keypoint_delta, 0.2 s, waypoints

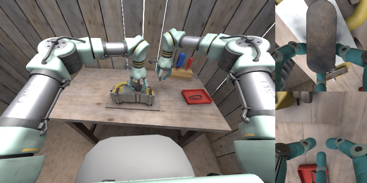R 165 389 509, -2 100 -4, 54 4 84, 20, tips 0 -18 147, 15 9 147, -15 9 147. L 3 394 417, -1 100 -1, 10 1 99, 43, tips 0 30 145, 26 -14 145, -25 -14 145. Base. Head -3 46. Camera 547, 0 72 69, 100 0 0

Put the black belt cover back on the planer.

R500500500498500496503500504t500500500i500500500m500500500 L500504499498501486501501516t501471485i467527474m525516487 B500500500 E500500
